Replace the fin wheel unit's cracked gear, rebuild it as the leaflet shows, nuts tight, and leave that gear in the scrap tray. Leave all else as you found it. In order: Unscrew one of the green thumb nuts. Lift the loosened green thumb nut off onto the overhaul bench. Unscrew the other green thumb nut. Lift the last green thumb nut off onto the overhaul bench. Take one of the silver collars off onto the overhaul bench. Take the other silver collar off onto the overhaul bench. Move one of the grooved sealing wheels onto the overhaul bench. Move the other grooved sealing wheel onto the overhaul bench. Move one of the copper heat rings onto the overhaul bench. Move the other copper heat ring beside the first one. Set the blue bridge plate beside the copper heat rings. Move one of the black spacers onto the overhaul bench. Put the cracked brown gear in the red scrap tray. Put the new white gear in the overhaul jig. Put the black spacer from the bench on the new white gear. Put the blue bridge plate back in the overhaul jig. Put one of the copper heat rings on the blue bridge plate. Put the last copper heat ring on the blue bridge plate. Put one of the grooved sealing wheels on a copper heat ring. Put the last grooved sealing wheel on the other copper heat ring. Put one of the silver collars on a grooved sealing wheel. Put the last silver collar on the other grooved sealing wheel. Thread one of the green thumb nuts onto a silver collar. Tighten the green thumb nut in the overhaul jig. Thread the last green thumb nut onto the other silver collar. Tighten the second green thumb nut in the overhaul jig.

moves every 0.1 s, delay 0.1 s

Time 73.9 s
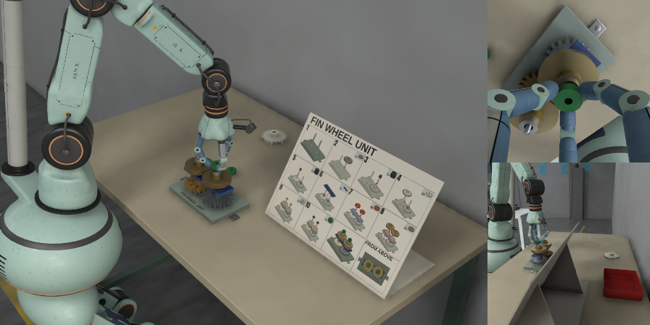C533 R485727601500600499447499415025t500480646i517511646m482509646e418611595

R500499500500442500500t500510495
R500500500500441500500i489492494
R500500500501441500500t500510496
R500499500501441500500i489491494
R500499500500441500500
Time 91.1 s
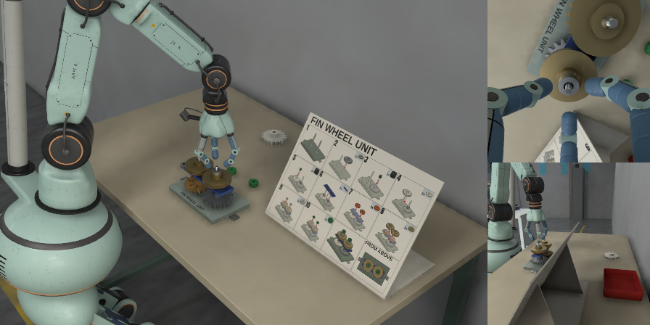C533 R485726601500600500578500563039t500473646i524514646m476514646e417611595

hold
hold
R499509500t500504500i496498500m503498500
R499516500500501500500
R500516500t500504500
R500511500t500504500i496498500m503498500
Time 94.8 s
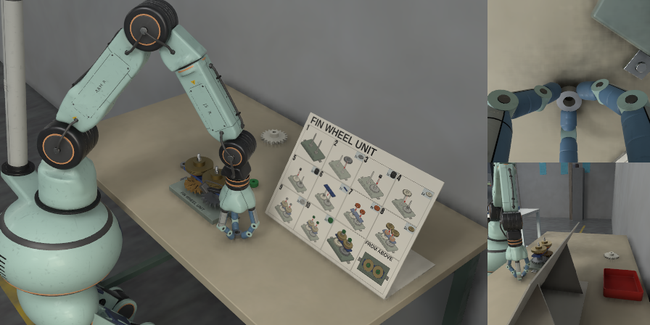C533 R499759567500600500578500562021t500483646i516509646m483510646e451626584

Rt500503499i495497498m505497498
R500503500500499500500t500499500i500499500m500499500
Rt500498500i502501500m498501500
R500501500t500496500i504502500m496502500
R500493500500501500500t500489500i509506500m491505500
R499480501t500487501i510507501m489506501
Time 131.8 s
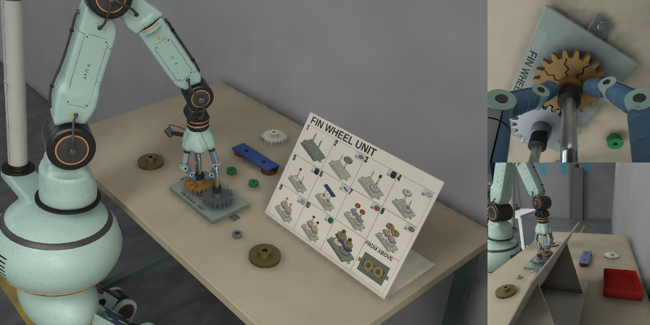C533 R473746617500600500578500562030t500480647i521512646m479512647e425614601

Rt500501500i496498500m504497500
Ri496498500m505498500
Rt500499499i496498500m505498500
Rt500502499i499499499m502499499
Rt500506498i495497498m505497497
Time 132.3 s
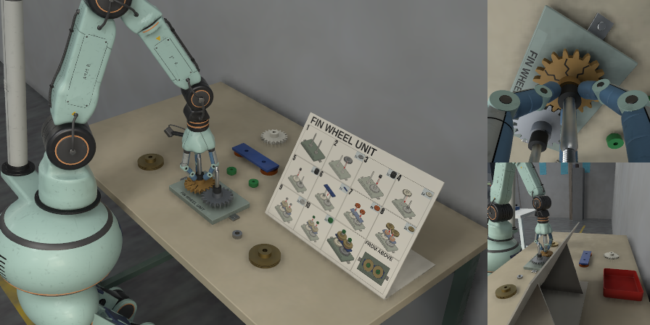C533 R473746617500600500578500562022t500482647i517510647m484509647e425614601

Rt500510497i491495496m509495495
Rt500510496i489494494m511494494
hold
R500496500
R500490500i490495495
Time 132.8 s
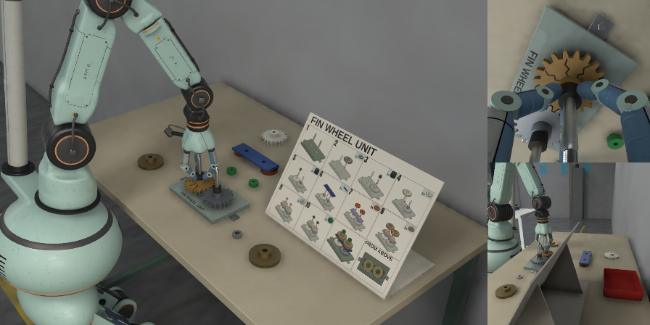C533 R473746617500600500578500562019t500484647i516509646m484508646e425614601

R500479500
R501469501
R501462501
R501460501
R501466502
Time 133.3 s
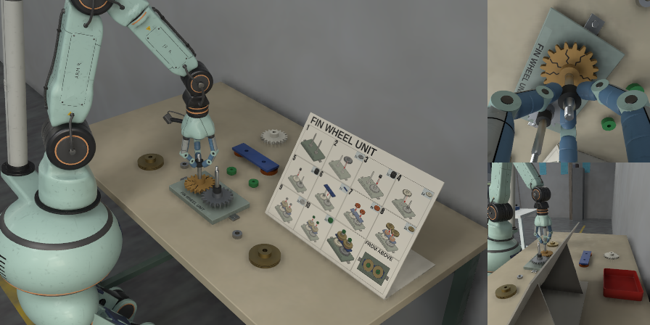C533 R472733617500600500578500562019t500484647i516509646m484508646e414610597

R501475504
R503487514
R505500526
R507515538
R508526546
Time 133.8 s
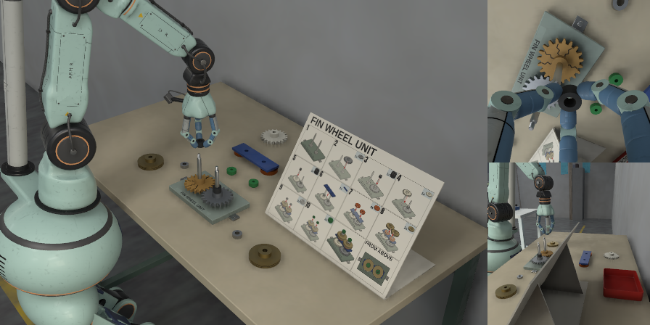C533 R474723623500600500578500562019t500484646i516509646m484508646e410609596

R507534547
R507539545
R506543539
R505545533
R503543523
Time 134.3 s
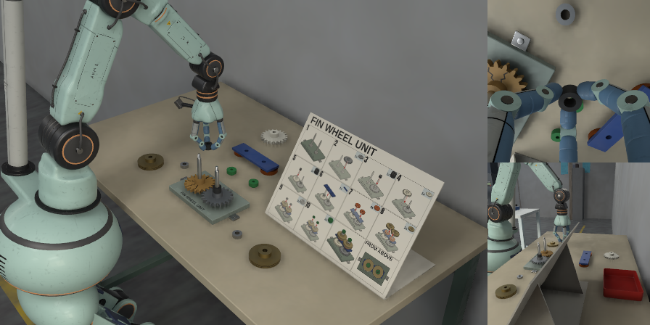C533 R478741646500600499578501562019t500484646i516509646m484508646e428617610

R502537513
R501526505
R500517501
R500508499
R500503499
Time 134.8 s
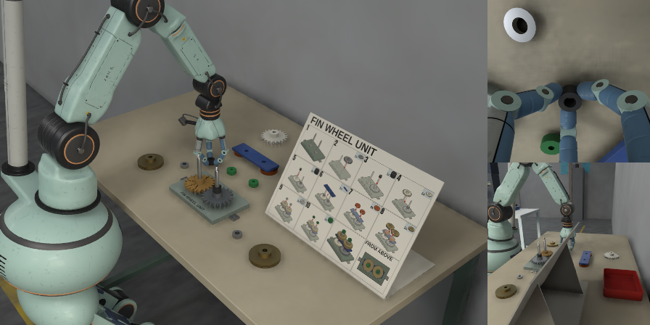C533 R479758653500600500578500562019t500484646i516509646m484508646e439626621

hold
hold
Rt500504499i495497498m505497498
R500501500500499500500t500500501i499500500m501500500
Rt500498500i502501500m498501500
R500499500500500500500t500496500i504502500m497502500
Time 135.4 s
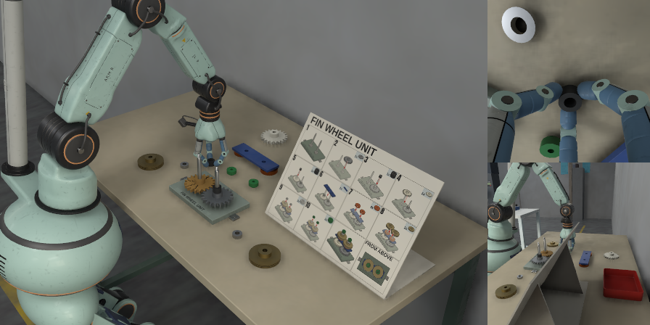C533 R479758653500600500578500563021t500483647i517510646m483509647e439627621

R500491500t500488500i509505500m491505500
R500479499t500489500
R499463494i504503500m495503500
R498451488
R496449477
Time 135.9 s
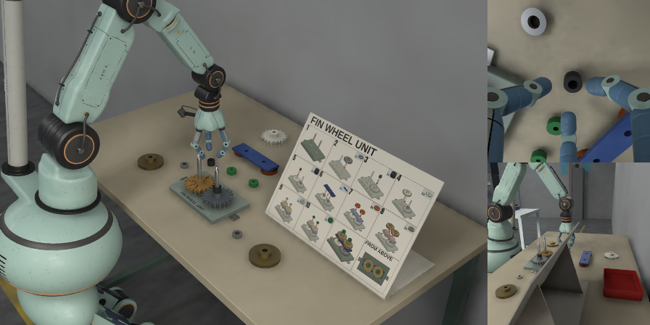C533 R479747651501600500578499563041t500471647i525514646m476514647e434622616

R495453467
R494460458t500501500
R493466453
R492475451
R492485455
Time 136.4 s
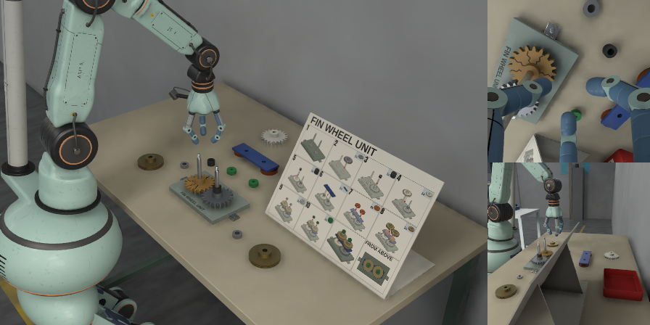C533 R475723628501600501578499563040t500472647i525515646m476514646e412610597

R494496464
R496508475
R499522487
R500532496
R500538499
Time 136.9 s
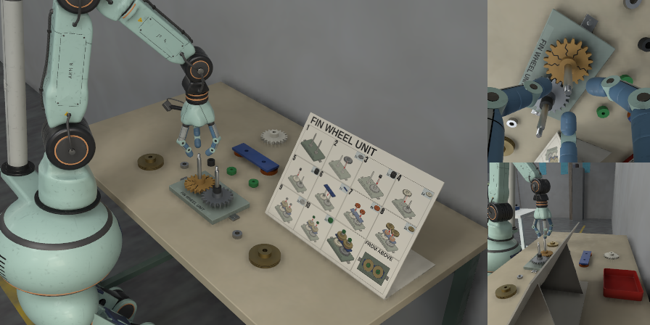C533 R473728617500600500578500563040t500472647i525515646m476514646e409609595

R500537500500501500500
R500529500
R499520500500500500500
R499510500
R500503500
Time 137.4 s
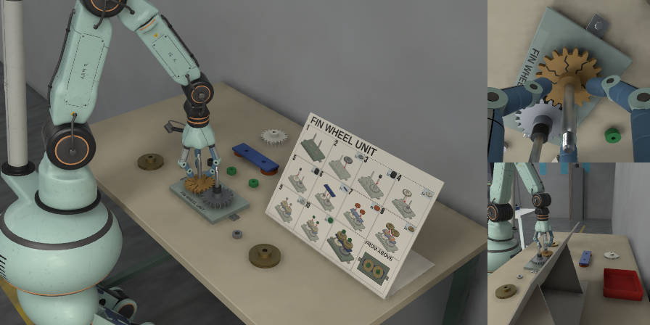C533 R473744617500600500578500562040t500472647i525515646m476514646e422613600

hold
hold
R500508500t500505500i497498500m504498500
R500515500
R500515500t500505500i497498500m504498500
R500510500t500505500i496498500m504498500
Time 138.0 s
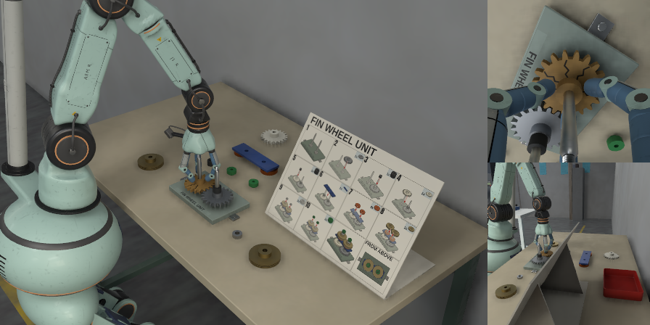C533 R473749617500600500578500562032t500477647i522513646m479512646e427615602

R499505499t500505500i496498500m504498500
R500502500t500505500i496498500m504498500
Rt500500499i499499500m499500500
Rt500506497i493496497m508495496
Rt500513494i486491493m515491492
R500500500t500518492i481489489m521488488
Rt500517492m520489489
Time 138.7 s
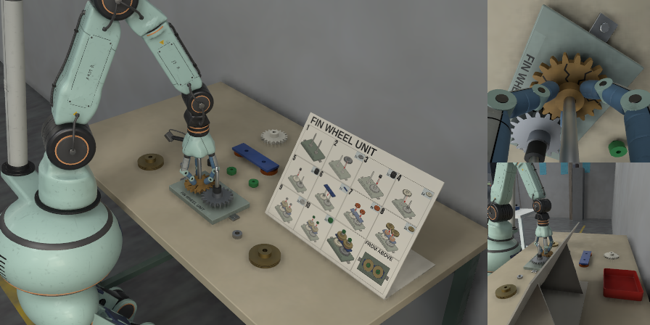C533 R473750617500600500578500562025t500481646i518511646m482510646e428615602

R500499500
R501495500
R501489500i481490490
R500477501
R500466501
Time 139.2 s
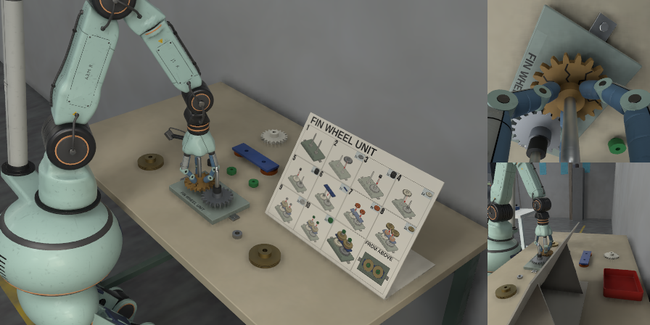C533 R473747616500600500578500562024t500482646i518510646m482510646e423613600

R501459500
R501457500
R501457501
R502460502
R505469505
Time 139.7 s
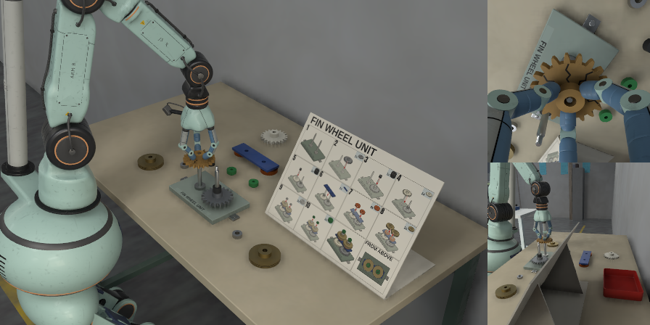C533 R472727616500600500578500562024t500482646i518511646m482509646e410609595

R511479509
R525487520
R538494531t500515493m521491489
R546501537500501500500
R549505537500504499500
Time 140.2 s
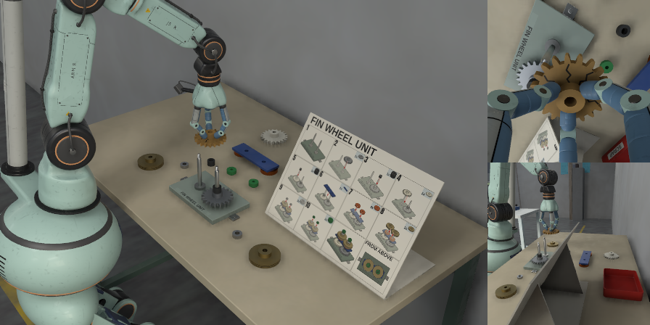C533 R483716625500600500578500562024t500482646i518511646m482510646e414610597

R550508535501509496500
R551510533501513494500
R553512531501515494500
R554514529502516494500
R555516526502516494500
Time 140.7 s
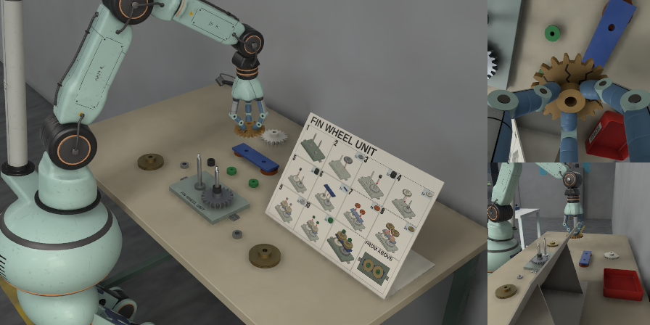C533 R510720643505600499588496548024t500482646i518511646m483511646e437621609

R555516523502516494500
R556518519503515494500
R557519515503515494500
R558520509503515494500
R559520503503514494500
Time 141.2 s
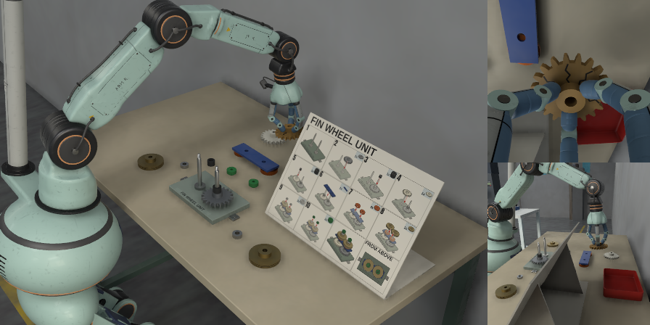C533 R540729655514599500597486520024t500482646i518511646m483511646e458641619

R558520493503513494500
R556519484503512495500
R548515476503509496500
R538510474502506496500i480490489m520489489
R526505477501504497500
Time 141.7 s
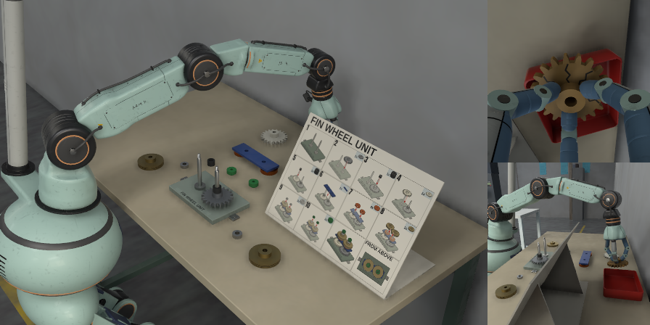C533 R570739650521598501598479497024t500482646i518511646m483511646e476669618

R516503483501503498500
R508501491
hold
hold
hold
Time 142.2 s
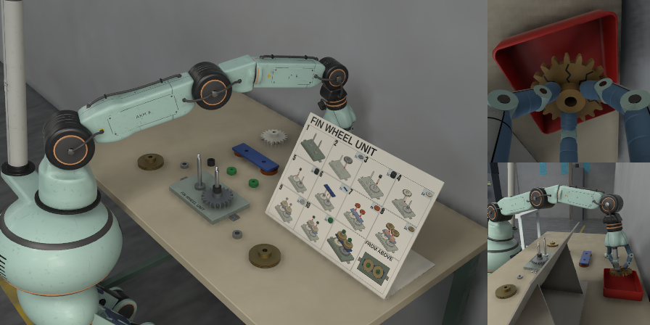C533 R578740643524597501597476492024t500482646i518511646m482510646e480678615

R500506499
R500513497500500501500
R500521497
R501526499500500501500
R500523500499500501500
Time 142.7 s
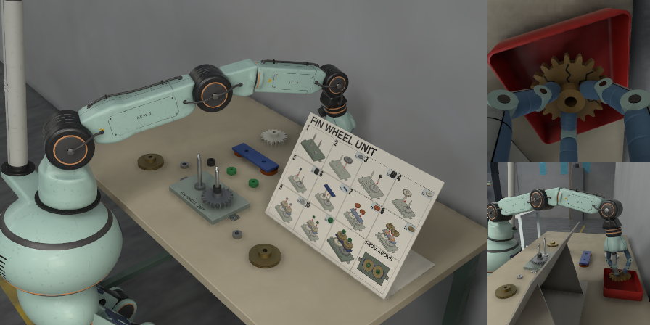C533 R578747642523597501597477492024t500482646i518511646m482510646e481680614

R500515500
R500507500500500501500
hold
hold
hold
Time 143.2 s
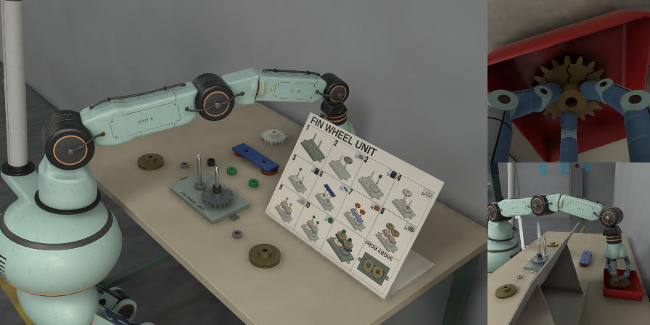C533 R578753642521598501597479493023t500483646i518512646m482511646e482686615

Rt500507497i489494495m511495495
R500501500500499500500t500499500i499500500m501500500
Rt500498500i502501500m498501500
R501499500500500499500t500496500i503501500m497501500
R501490500t500487500i509504499m492504499
R500480501500500500500t500486501i511505500m490505500
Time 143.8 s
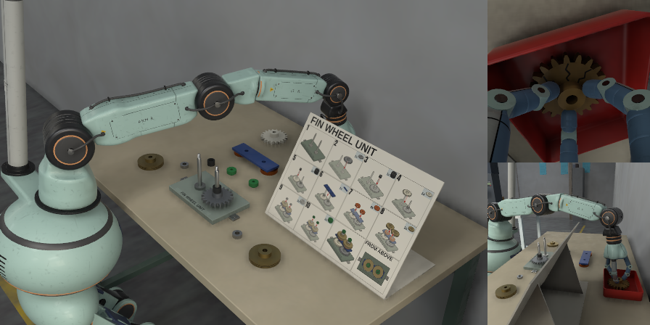C533 R578752642522598501597478493030t500479646i521513646m479512647e482685615

R497476503499497501500t500490501i506503500m493504500
R493477508499494502500
R483480520498490503500
R472484531497487504500
R464489538497487504500
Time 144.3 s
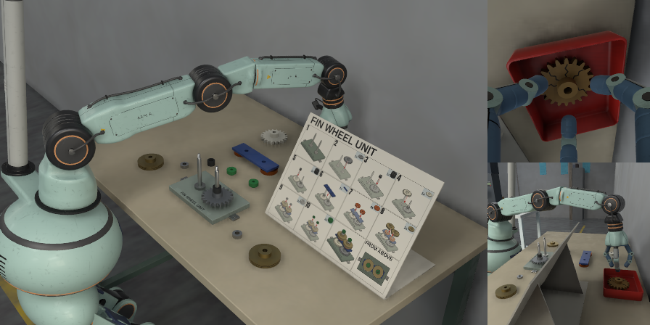C533 R573741648518598501598482505050t500467647i529517646m471517647e480681617

R461494542498487504500
R460497542498486504500
R460500543498486505500
R460501543498486505500
R461502543499486504500
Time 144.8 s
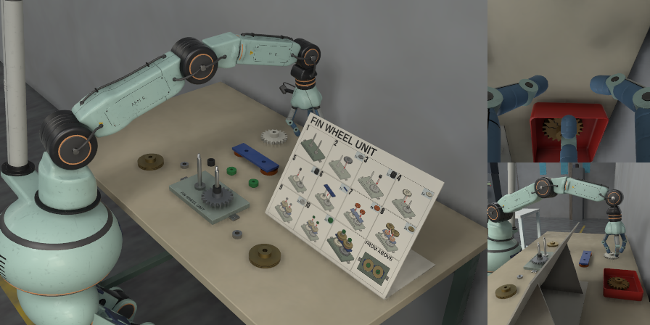C533 R549739673510599500594490533050t500467647i528517646m471517647e469665630

R462503540499487504500
R464504538499486505500
R472504531499486505500
R479505523500487504500
R488507513500489504500
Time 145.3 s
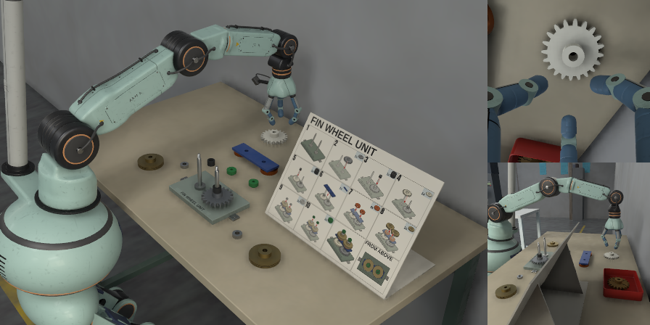C533 R533740690504600500584497554050t500467647i528517646m471517647e463666638

R494508506500491503500
R499506502
hold
hold
R500500499
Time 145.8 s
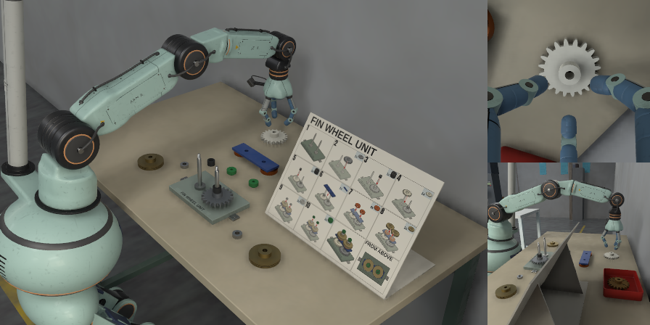C533 R531743693500600500578500562050t500467647i528517646m471517647e463669640

hold
hold
R498512501t500505500i496498500m504497500
R497523502
R497525502t500505500i496497500m504497500
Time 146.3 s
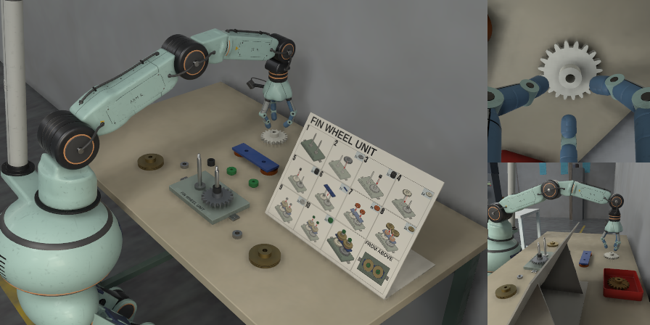C533 R530747693500600500578500562046t500470647i527516646m473516647e463669640

R498520502t500505500i497497500m504498500
R499515501t500505500i497497500m504498500
R500511500t500505500i496498500m504498500
R500506500t500505500i496498500m504498500
Rt500505500i496498500m504498500
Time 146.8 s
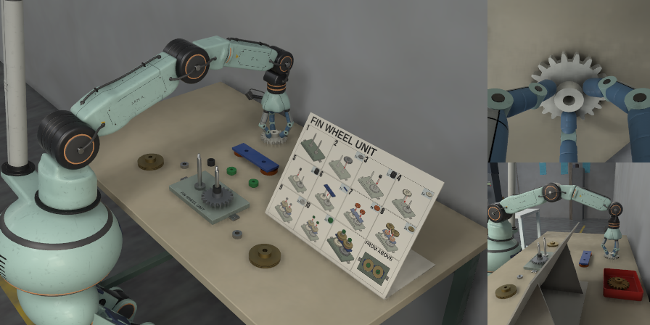C533 R530755694500600500578500562032t500477647i522512646m478512646e464672641

Rt500500499i496498500m504498500
Rt500499500i501500500m504498500
Rt500501500i499500500m501500500
Rt500509497i493496497m507496497
Rt500514494i484491492m515492492
Rt500517492i479488488m520488488
Ri480488489
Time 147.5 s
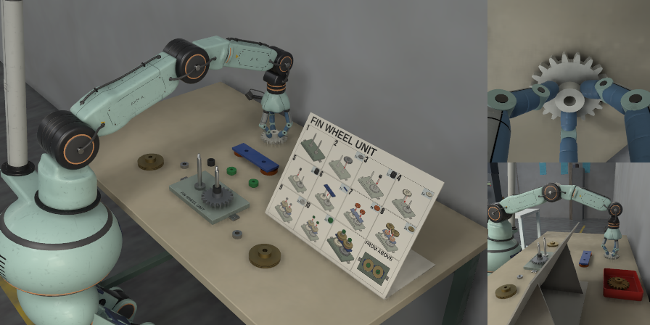C533 R529755694500600500578500562025t500480646i519511646m482510646e464672641

R500500500m519489489
R500495500
R499488498m519490489
R494476491
R487468481
R478466469
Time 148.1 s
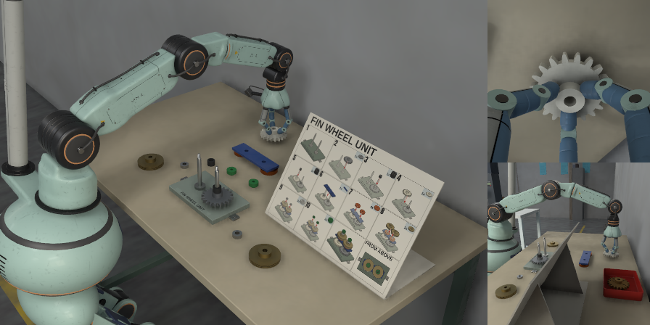C533 R528750692500600500578500562024t500481646i518511646m483509645e463667640

R471468460
R467472455500500501500
R466476454
R466478453
R465480452
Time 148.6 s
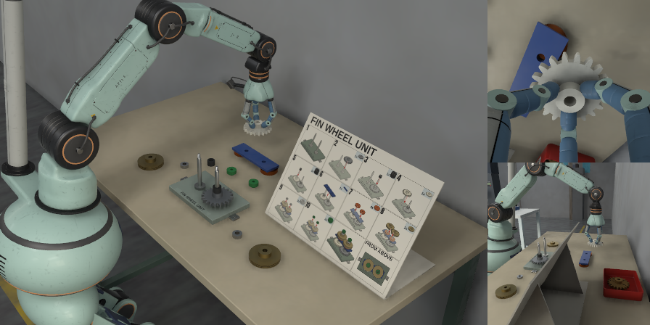C533 R513735671501600501578499562024t500481646i518511646m483509645e449636625

R465481451
R465483451
R465484451
R464485451
R464487451m519491490
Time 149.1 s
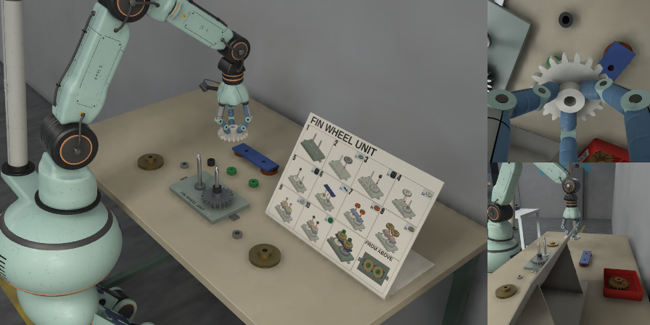C533 R494725645501600501578499562024t500481646i518511646m483509645e430617608

R466489452
R469492456
R474495463
R481499474
R489502484
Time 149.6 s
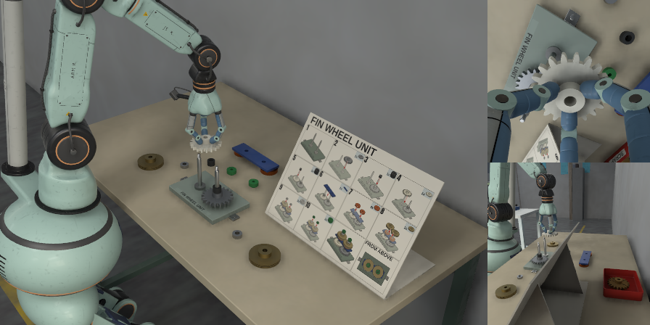C533 R476721621500600501578499562024t500481646i519511646m484510645e409609595

R495502492
hold
hold
hold
R500506499500501500500
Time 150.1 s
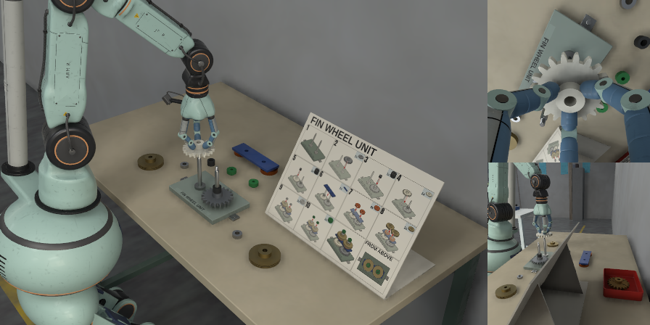C533 R473721617500600500578500562024t500481646i519511646m484510645e406608594

R500513499500502500500
R500516499500503500500
R500517500
R500524500500502500500i479489489
R500532500500503500500
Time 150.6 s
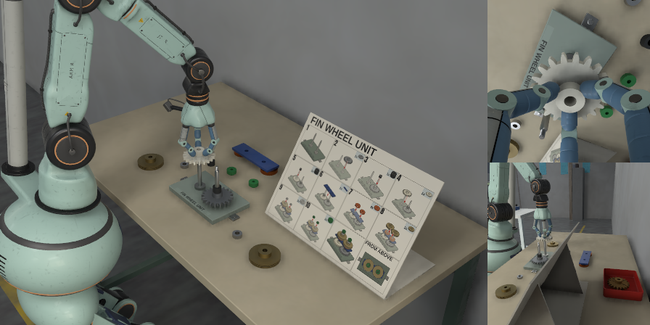C533 R473728616500600500580500560024t500481646i519511646m484510645e410609595

R500537500
R500537500
R500529499
R500521500
R499514500
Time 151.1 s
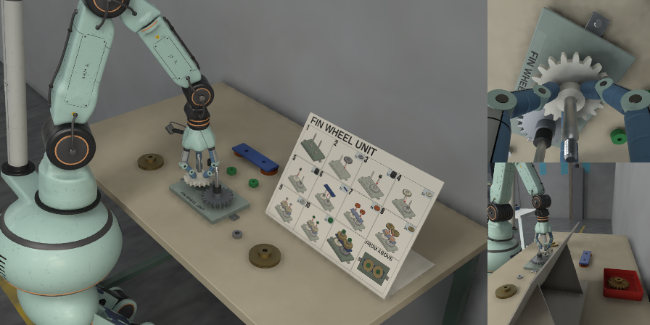C533 R473747616499600500582500558024t500481646i519511646m484510645e426614601

R499510500
R500505500
R500502500
hold
hold
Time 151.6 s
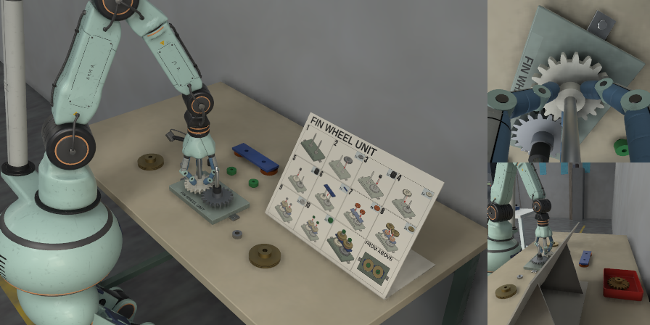C533 R473750616500600500582500558024t500481646i518511646m484510645e428615602

Rt500508497i489494495m509495496
R500501500500499500500t500499500i499500500m501500500
Rt500498500i502501500m498501500
R500499500500500500500t500496500i503502500m497502500
R500491500t500493500i505503500m494503500
R500479500t500493500i505503500m494503500
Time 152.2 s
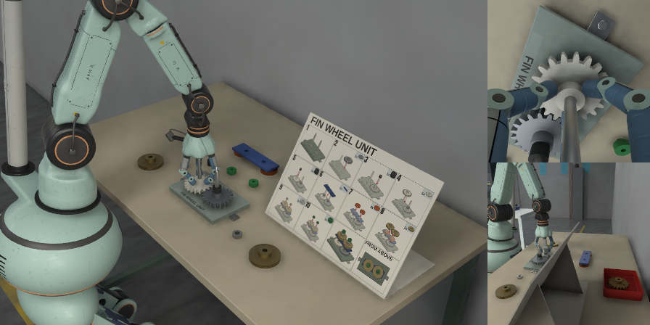C533 R473750616500600500581500558030t500478646i521513646m481512646e428615602

R500467500i503501500
R500460500m497501501
R500457500
R500459500
R501466503
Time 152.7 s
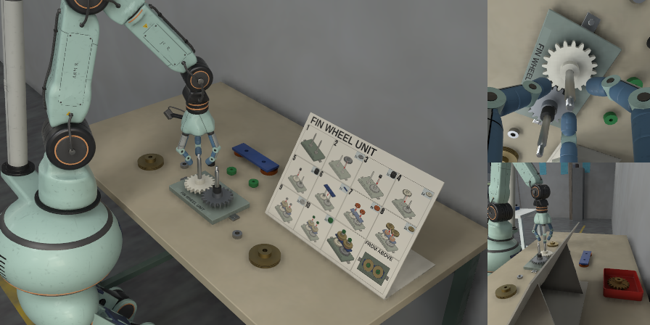C533 R473730616500600500581500558041t500471646i525514646m475515647e414610597

R502478508
R505491521500499500500
R506504535
R508516545500498500500
R509525550500498500500
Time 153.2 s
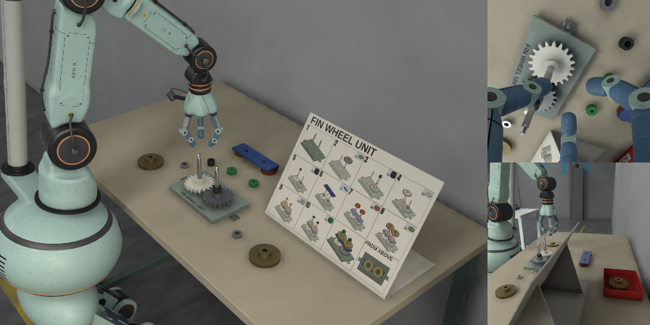C533 R475724627500600500581500559041t500471646i525514646m475515647e411609596

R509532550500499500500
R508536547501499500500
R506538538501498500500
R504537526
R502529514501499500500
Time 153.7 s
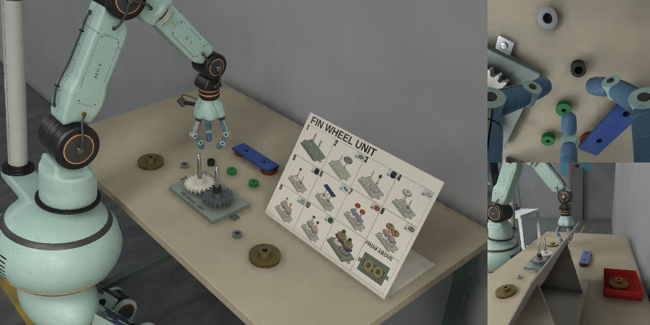C533 R479742651500600499579501562041t500471646i525514646m475515647e429618612

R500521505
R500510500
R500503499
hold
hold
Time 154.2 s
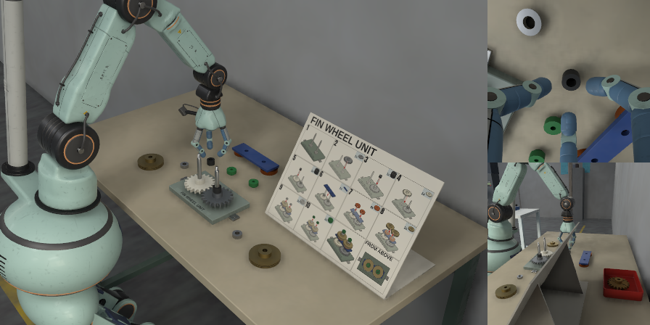C533 R479749653500600500578500562041t500471646i525514646m475515647e435623617

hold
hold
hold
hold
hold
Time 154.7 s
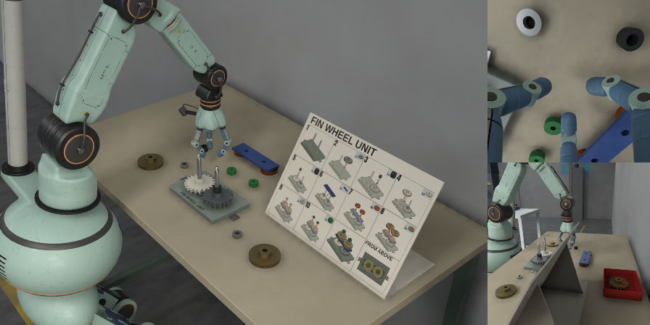C533 R479749653500600500578500562041t500471646i525514646m475515647e435623617

hold
R498497508500499500500
R495495517
R491495530500500499500
R488497539
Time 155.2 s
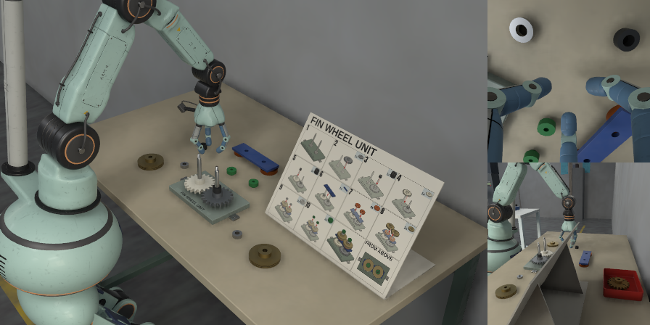C533 R478748658500600500578500563041t500471646i525514646m475515647e434623618

R488498538
R491499530
R495504517
R498507508
R499505503
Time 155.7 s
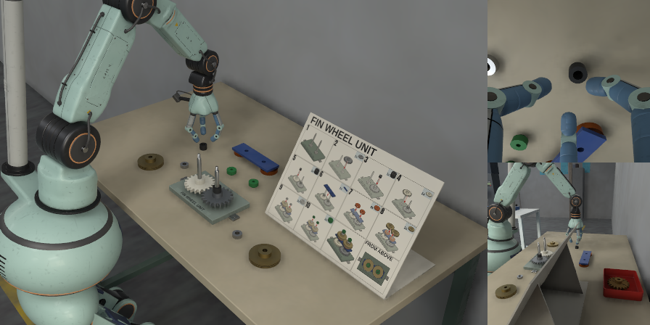C533 R473748674500600500578500562041t500471646i525514646m475515647e433626625

hold
hold
hold
R499497504
R498494508
R498498507
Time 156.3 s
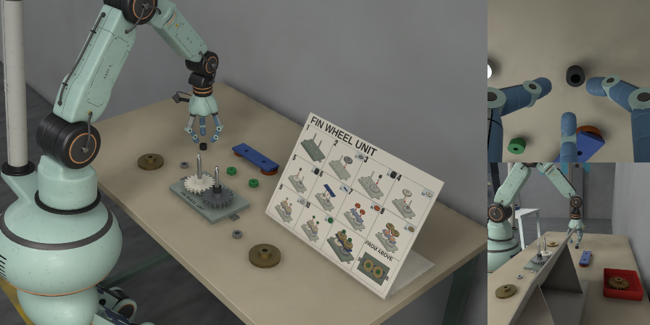C533 R473748675500600500578500562041t500471646i525514646m475515647e433626626

R498505503
R499506501
hold
hold
hold
